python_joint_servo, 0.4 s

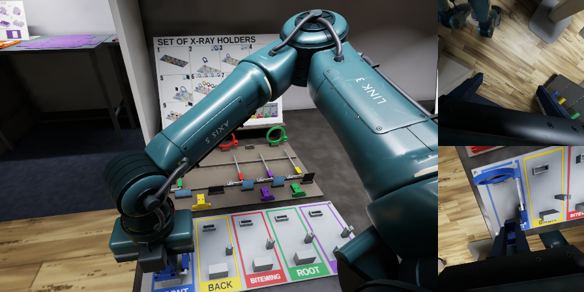R joints 110 21 -111 126 -82 68 121, 301 -42 71, 0 0 -100, -36 -93 1, 17. L joints 24 113 -3 125 120 -96 31, 284 379 242, 0 0 -100, 0 100 0, 110. Torso joints 275. Base. Head -29 37. Camera 105 -42 462, 70 -39 -60, -48 -87 0
right.servo_j([1.913, 0.359, -1.940, 2.195, -1.437, 1.195, 2.116])
right.gripper.move(0.017)
left.servo_j([0.424, 1.967, -0.060, 2.177, 2.090, -1.667, 0.536])
left.gripper.move(0.110)
torso.move(0.275)
base.move(0.000, 0.000, 0.000)
head.move(-0.506, 0.647)

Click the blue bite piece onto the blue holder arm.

right.servo_j([1.902, 0.339, -1.939, 2.192, -1.448, 1.187, 2.136])
right.gripper.move(0.000)
left.servo_j([0.426, 1.966, -0.061, 2.177, 2.090, -1.667, 0.536])
head.move(-0.504, 0.647)
